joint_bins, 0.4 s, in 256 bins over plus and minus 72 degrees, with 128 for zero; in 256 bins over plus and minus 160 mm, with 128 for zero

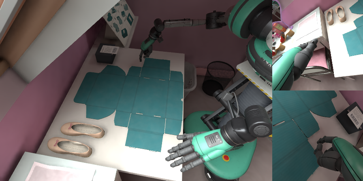R joints -19 48 32 100 53 -71 3, 358 -541 744, -25 8 -97, 93 -26 -26, 0, tips 33 79 95, 29 110 121, 5 40 64, -10 38 59, -22 38 54. L joints 57 42 -38 115 47 -91 33, 529 154 945, -5 2 -100, -97 23 5, 28, tips 56 -104 74, 26 -140 101, 4 -154 102, -18 -145 97, -40 -123 85. Torso joints 217. Base. Camera 790 270 1539, -23 -57 -78, -92 40 -2

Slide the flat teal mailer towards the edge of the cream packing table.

128 128 128 128 128 128 128 0 128 128 128 128 128 128 128 128 128 128 128 128 128 128 128 132 104 111 102 116 142 118 75 128 128 128 128 128 128 128 128 128 128 128 128 128 128 128 128 128 128 128
